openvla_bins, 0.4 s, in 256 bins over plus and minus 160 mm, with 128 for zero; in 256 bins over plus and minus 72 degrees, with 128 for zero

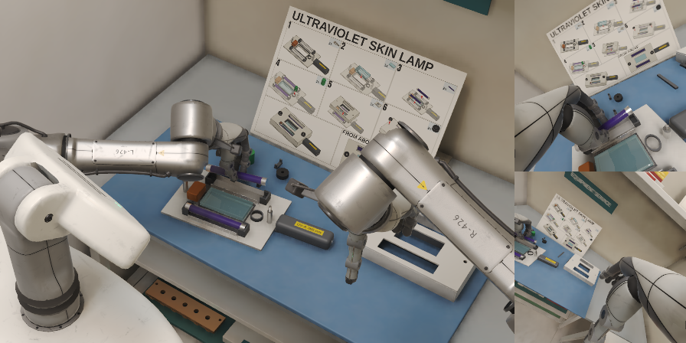R 164 110 1251, -2 72 70, 60 -55 58, 104, tips 9 -10 133, 25 112 135, 7 113 135, -11 113 131. L -44 1 1772, 8 75 66, -43 62 -66, 10, tips 17 -39 134, 25 -65 135, 7 -65 135, -11 -46 61. Base. Camera 1315, 2 -72 -70

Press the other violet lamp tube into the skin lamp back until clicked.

128 128 128 128 128 128 255 128 128 128 128 128 128 128 128 128 128 128 128 129 129 128 128 128 128 0 127 128 128 128 128 128 128 128 128 128 128 128 128 128 128
